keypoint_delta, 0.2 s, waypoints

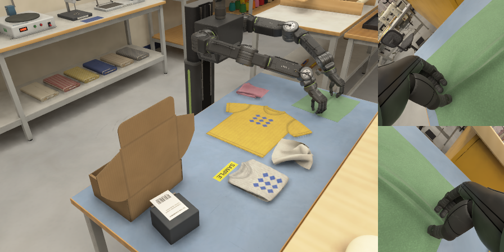R 617 870 1441, 1 100 0, 73 0 -68, 23, tips 12 14 104, 18 51 105, 3 49 105, -11 44 102, -24 46 92. L 757 869 1594, 0 100 0, -74 0 68, 13, tips 12 -24 105, 17 -53 105, 4 -46 105, -11 -44 103, -23 -53 92. Base. Camera 882, -2 55 84, 100 4 0

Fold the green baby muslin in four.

R501505500505501493495501503t500501500i500493500m500493500r500495500l500494500 L501506500503501497497501503t500499500i500500500m500506500r500504499l500508500 B501500500
